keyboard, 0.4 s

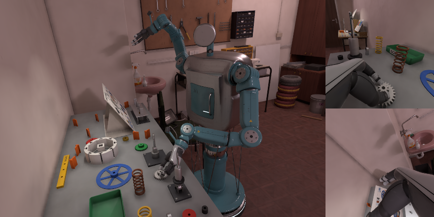R -194 59 1375, -83 36 -43, -29 38 88, 96, tips 15 -12 123, 21 106 124, 4 106 125. L -49 599 714, -70 71 -8, -12 0 99, 10, tips 16 -28 124, 15 -63 125, 6 -44 72. Base. Camera 624, -3 38 93, 100 7 0

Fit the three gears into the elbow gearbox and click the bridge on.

L> a9 r58 w13 e7 x10 thumb 0 -2 0 index 1 2 -1 middle 0 0 -4
